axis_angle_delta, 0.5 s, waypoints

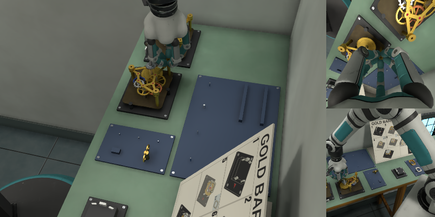R 591 33 77, 0 0 -100, 71 -70 0, 10, tips 0 -13 144, 13 -5 144, 8 11 145, -7 10 144, -11 -4 144. Base. Camera 421 -609 711, 14 61 -78, 95 -30 -6

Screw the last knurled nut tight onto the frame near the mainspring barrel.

position: 0.0 0.0 0.0; rotation: 0.00 0.00 -1.00 19.6; gripper: 0.0; thumb: 0.0 0.7 -0.4; index: -1.4 0.6 -0.9; middle: -0.8 -1.2 -0.9; ring: 0.8 -1.1 -0.8; little: 1.2 0.5 -0.8
base: 0.0 0.0 0.0
